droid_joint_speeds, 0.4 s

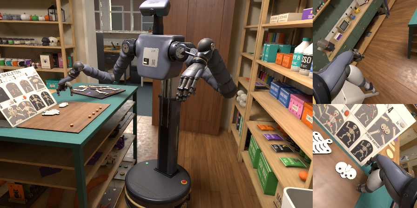R joints -5 37 22 113 17 -87 37, 433 -520 937, 0 -1 -100, 71 -71 0, 48, tips 15 4 124, 15 89 126, 6 43 74, -10 41 66, -22 39 60. L joints 1 57 37 122 66 -100 10, 409 460 1126, 0 0 -100, -100 0 0, 96, tips 15 12 123, 21 -106 124, 4 -106 125, -13 -107 122, -28 -104 102. Torso joints 766. Base. Camera 1185 927 1382, -74 -60 -32, -64 77 3

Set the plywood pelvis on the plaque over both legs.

[0.24, -0.14, -0.37, -0.18, -0.29, 0.03, 0.21, 0.50, 0.000, 0.000, 0.000, 0.000, 0.000, 0.000, 0.000, 0.000, 0.000, 0.000, 0.000, 0.000, 0.000, 0.000, 0.000, 0.00, 0.00, 0.00, 0.00, 0.00, 0.00, 0.00, 0.00, 0.000, 0.000, 0.000, 0.000, 0.000, 0.000, 0.000, 0.000, 0.000, 0.000, 0.000, 0.000, 0.000, 0.000, 0.000, 0.000, 0.000, 0.000, 0.000]
